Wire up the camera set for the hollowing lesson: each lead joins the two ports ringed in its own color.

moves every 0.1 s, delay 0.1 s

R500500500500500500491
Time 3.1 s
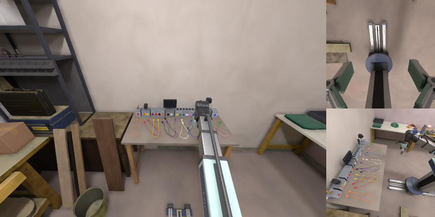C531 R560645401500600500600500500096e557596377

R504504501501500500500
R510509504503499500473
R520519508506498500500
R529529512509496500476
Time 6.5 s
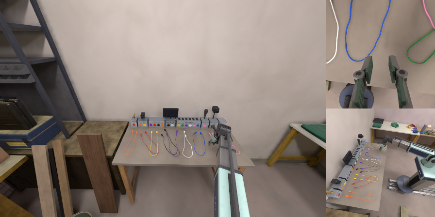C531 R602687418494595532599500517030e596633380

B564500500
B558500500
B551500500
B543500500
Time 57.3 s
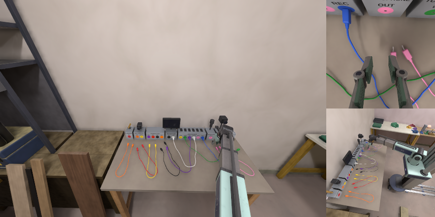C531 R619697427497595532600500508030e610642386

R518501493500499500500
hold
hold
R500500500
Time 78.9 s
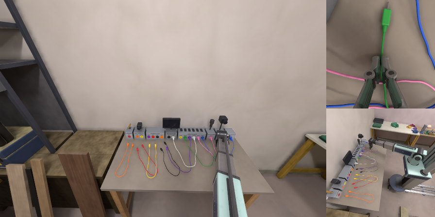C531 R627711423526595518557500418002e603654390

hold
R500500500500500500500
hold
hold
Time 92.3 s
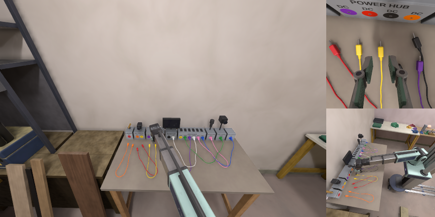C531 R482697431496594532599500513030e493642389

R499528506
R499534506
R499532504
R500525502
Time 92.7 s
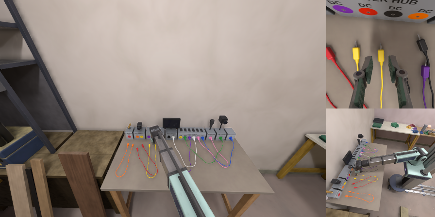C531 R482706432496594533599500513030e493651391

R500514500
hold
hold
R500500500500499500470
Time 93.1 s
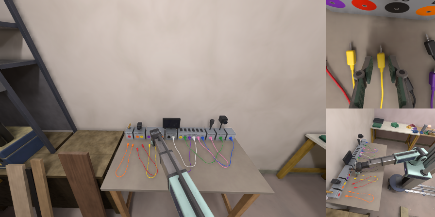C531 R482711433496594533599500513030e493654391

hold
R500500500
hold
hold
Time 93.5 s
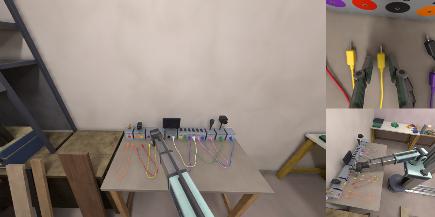C531 R482711433496594533599500514030e493654391

hold
hold
hold
hold
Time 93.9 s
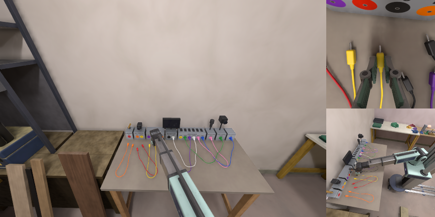C531 R482711433496594533599500514013e493654391

hold
R500491500
R501481500
R504466500
R511458501500501500500
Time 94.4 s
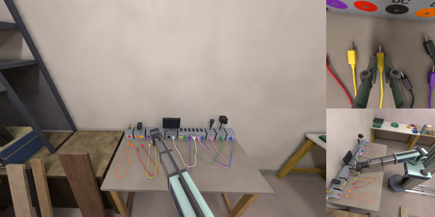C531 R482707433496595532599500514013e493650391

R527465502500502500500
R544479504500503500500
R556493504500504500500
R560498505500504500500
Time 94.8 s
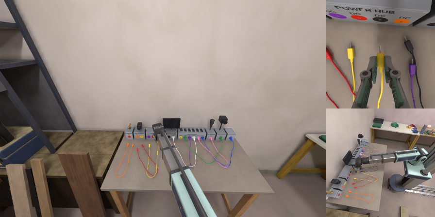C531 R489697433496595532599500512013e499642391

R561499504500504500500
R561500505500504500500
R561500505500504500500
R561500505500504500500
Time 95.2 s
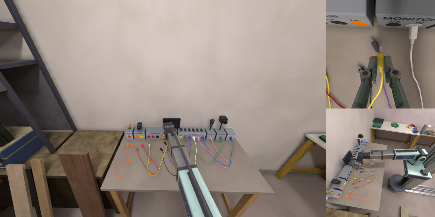C531 R511696435497595532600500507013e517641392

R561500505500504499500
R559501505500504499500
R551508508
R540515511500502500500
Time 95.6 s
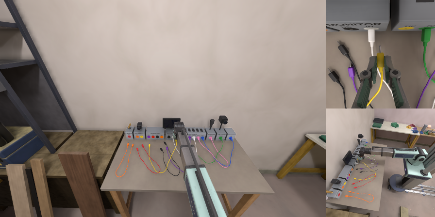C531 R532696438499595533600500502013e534641394

R524518514
R511516515
R502510511
R500505506
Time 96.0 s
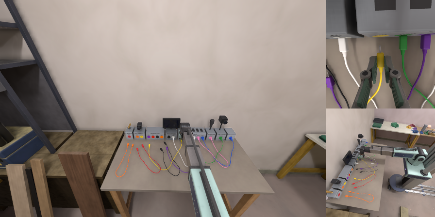C531 R542702442499595532600500500013e543646399

hold
hold
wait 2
R500499502
R500499505
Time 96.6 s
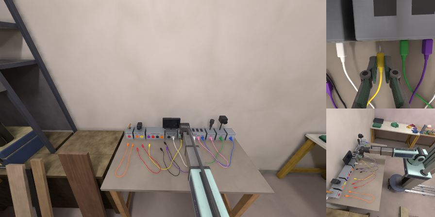C531 R542703444500595533600500500013e543647400

R500499508
R500500510
R500500511501500500500
R500500511
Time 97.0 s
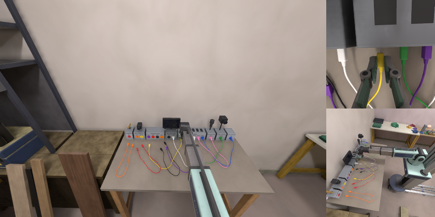C531 R542703446500595532600500500013e543647402

R500500513502500500500
R500499514
R500499515503500500500
R500499518
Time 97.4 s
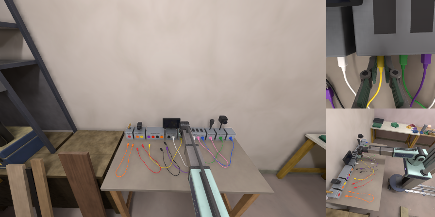C531 R543703449500595532600500500013e543647406

hold
hold
R500499506503500500500
R500499499501500500500
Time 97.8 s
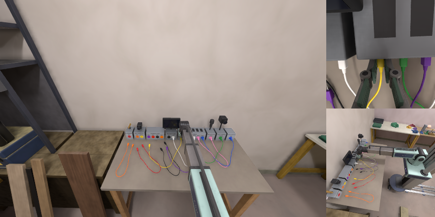C531 R543703450500595532600500500013e543647407

R499499498
R500499498
hold
R500499498
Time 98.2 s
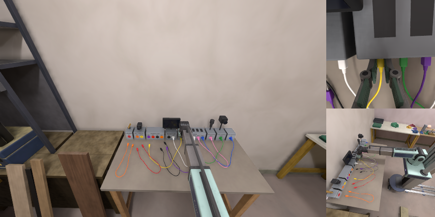C531 R543703449500595533600500500013e543647405

hold
R500499498500500500517
R500499499
R500499500
hold
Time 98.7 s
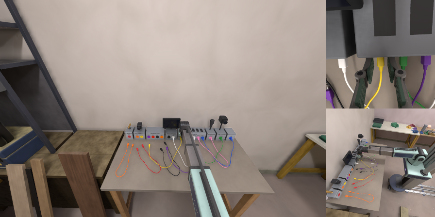C531 R543703449500594533600500500030e543647405

hold
hold
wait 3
R500492498
R498484495500499500500
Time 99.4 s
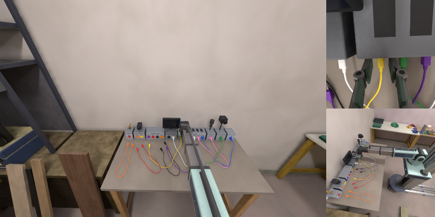C531 R543703449500595533600500500030e543647406

R489477488500496500500
R477477482500492500500
R463484476500487500500
R454493473500483500500
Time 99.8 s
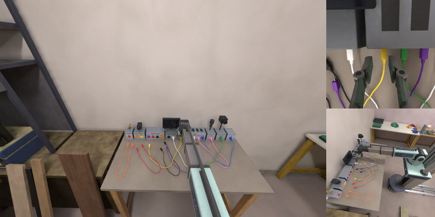C531 R539696446499595533600500504030e541641402

R450501471500481500500
R448504470500481500500
R448504470500481500500
R448504471500481500500
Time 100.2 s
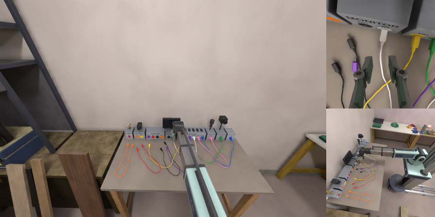C531 R523695436492594532597500525030e530640393

R448503472500481500500
R451503473500482500500
R460502477499486500500
R471502483499490501500
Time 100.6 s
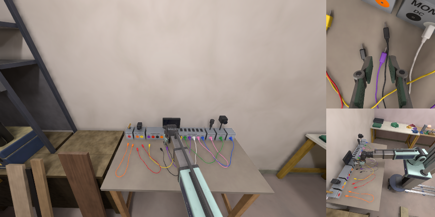C531 R505696425486594529589499546030e518641384

R483501491499494501500
R493501496
hold
hold
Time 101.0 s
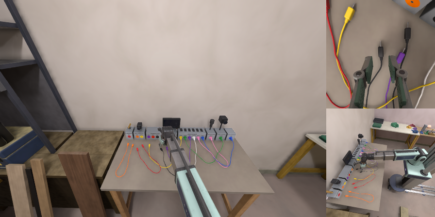C531 R497697421483595527584500554030e513642381

hold
R499508502
R498517504500499500500
R498528505
R498534504
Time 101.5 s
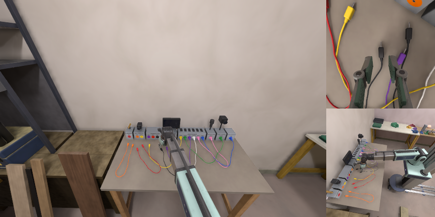C531 R497700421482595527584500555030e513646382

R499531502500499500500
R499525501
hold
R500506500
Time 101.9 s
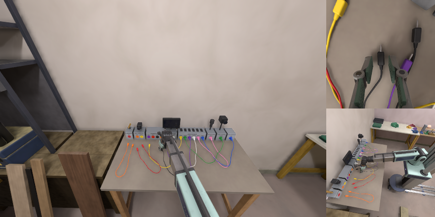C531 R497710422482595527583500555030e513653383

hold
R500500500500500500470
hold
hold
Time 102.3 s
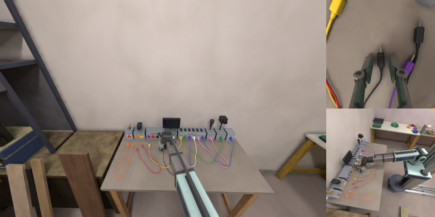C531 R497711422482595527583500556030e513654383

hold
hold
hold
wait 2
R500490500
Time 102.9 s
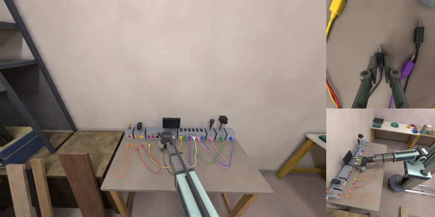C531 R497711422482595527583500556013e513654383

R499481502500502500500
R495475508500508500500
R490478515500515500500
R486486521501520500500
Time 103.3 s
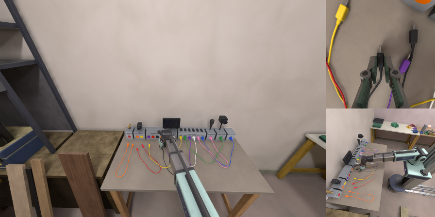C531 R496705424483595528586500551013e512650384

R485494523501522500500
R485499523501522500500
R484500523500522500500
R485500524500522500500
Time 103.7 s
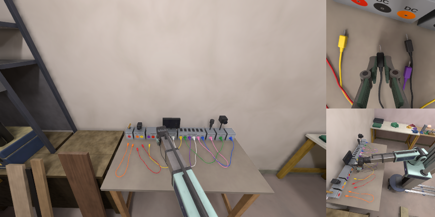C531 R490703431491594532596500527013e504647389

R485500525500522500500
R489501526500517500500
R493501524500512500500
R497500517
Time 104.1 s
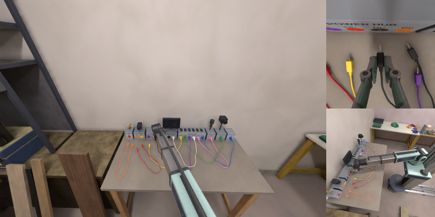C531 R486703440499595533600500504013e495647397

hold
hold
R500500500
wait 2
R500500503
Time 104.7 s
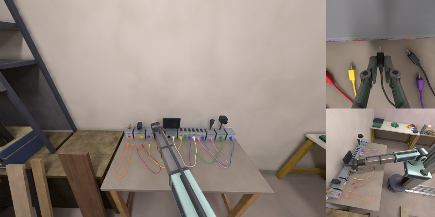C531 R485703443500595533600500500013e493647401

R501501506
R501501509
R501501510
R500500510501500500500
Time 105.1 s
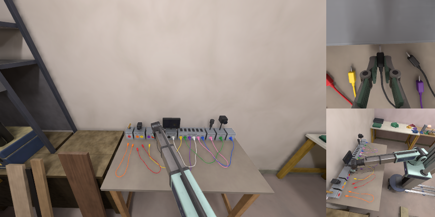C531 R485703446500595532600500500013e493647404

R500499511
R500500513502500500500
R500500516
R500500517503500500500
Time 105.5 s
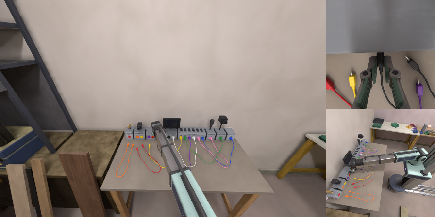C531 R485703448500595532600500500013e493647407

R500500519
hold
R500500518
hold
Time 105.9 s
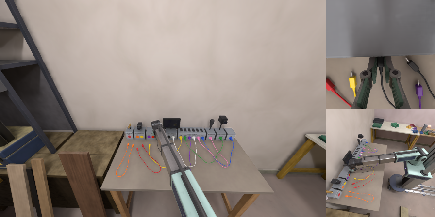C531 R485703450500595531600500500013e493647409

hold
R500500506503500500500
R500500499502500500500
R500500498
R500500498
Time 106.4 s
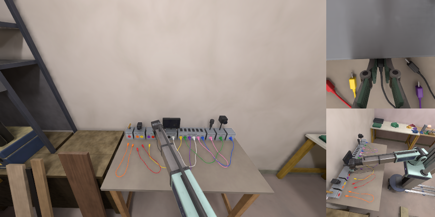C531 R485703449500595532600500500013e493647407

hold
hold
R500500499500500500517
R500500500
hold
